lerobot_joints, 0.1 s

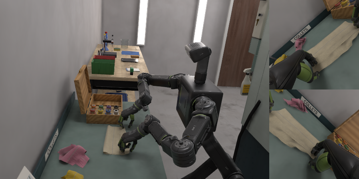R joints 78 40 -95 130 -146 84 -92, 419 -92 25, 6 0 -100, 99 11 5, 24, tips 15 27 124, 24 66 125, 6 66 125, -10 40 66, -22 39 59. L joints 70 59 -87 134 -146 72 -103, 416 163 26, 6 -6 -100, -99 13 -6, 24, tips 15 -27 124, 23 -66 126, 6 -66 125, -10 -40 66, -21 -39 60. Torso joints 397. Base. Camera 484 1286 792, -7 -93 -35, -100 5 7
{"right_j1.pos": 78.3, "right_j2.pos": 40.5, "right_j3.pos": -95.5, "right_j4.pos": 130.2, "right_j5.pos": -145.6, "right_j6.pos": 83.7, "right_j7.pos": -91.9, "right_grip.pos": 25, "right_thumb_x.pos": 15.2, "right_thumb_y.pos": 27.1, "right_thumb_z.pos": 124.2, "right_index_x.pos": 23.7, "right_index_y.pos": 66.2, "right_index_z.pos": 125.3, "right_middle_x.pos": 6.3, "right_middle_y.pos": 66.4, "right_middle_z.pos": 125.0, "right_ring_x.pos": -10.1, "right_ring_y.pos": 40.3, "right_ring_z.pos": 66.1, "right_little_x.pos": -21.6, "right_little_y.pos": 39.4, "right_little_z.pos": 59.2, "left_j1.pos": 69.7, "left_j2.pos": 58.7, "left_j3.pos": -86.6, "left_j4.pos": 134.3, "left_j5.pos": -145.9, "left_j6.pos": 71.9, "left_j7.pos": -103.5, "left_grip.pos": 25, "left_thumb_x.pos": 15.0, "left_thumb_y.pos": -27.1, "left_thumb_z.pos": 124.5, "left_index_x.pos": 23.5, "left_index_y.pos": -66.4, "left_index_z.pos": 125.8, "left_middle_x.pos": 6.0, "left_middle_y.pos": -66.2, "left_middle_z.pos": 125.2, "left_ring_x.pos": -9.8, "left_ring_y.pos": -40.2, "left_ring_z.pos": 66.1, "left_little_x.pos": -21.1, "left_little_y.pos": -39.2, "left_little_z.pos": 59.8, "t1.pos": 396.9, "forward.pos": 0.0, "left.pos": 0.0, "turn_left.pos": 0.0}

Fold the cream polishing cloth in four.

{"right_j1.pos": 79.2, "right_j2.pos": 40.3, "right_j3.pos": -94.4, "right_j4.pos": 131.3, "right_j5.pos": -140.8, "right_j6.pos": 85.3, "right_j7.pos": -92.1, "right_grip.pos": 25, "right_thumb_x.pos": 15.4, "right_thumb_y.pos": 26.4, "right_thumb_z.pos": 124.2, "right_index_x.pos": 23.7, "right_index_y.pos": 66.2, "right_index_z.pos": 125.2, "right_middle_x.pos": 6.3, "right_middle_y.pos": 66.3, "right_middle_z.pos": 125.1, "right_ring_x.pos": -10.1, "right_ring_y.pos": 39.9, "right_ring_z.pos": 65.3, "right_little_x.pos": -21.2, "right_little_y.pos": 39.6, "right_little_z.pos": 59.2, "left_j1.pos": 70.9, "left_j2.pos": 58.6, "left_j3.pos": -86.1, "left_j4.pos": 135.8, "left_j5.pos": -141.5, "left_j6.pos": 74.3, "left_j7.pos": -103.7, "left_grip.pos": 25, "left_thumb_x.pos": 15.1, "left_thumb_y.pos": -26.9, "left_thumb_z.pos": 124.5, "left_index_x.pos": 23.5, "left_index_y.pos": -66.4, "left_index_z.pos": 125.8, "left_middle_x.pos": 6.0, "left_middle_y.pos": -66.1, "left_middle_z.pos": 125.2, "left_ring_x.pos": -9.8, "left_ring_y.pos": -40.2, "left_ring_z.pos": 66.1, "left_little_x.pos": -21.7, "left_little_y.pos": -39.0, "left_little_z.pos": 59.1, "t1.pos": 396.9, "forward.pos": 0.0, "left.pos": 0.0, "turn_left.pos": 0.0}
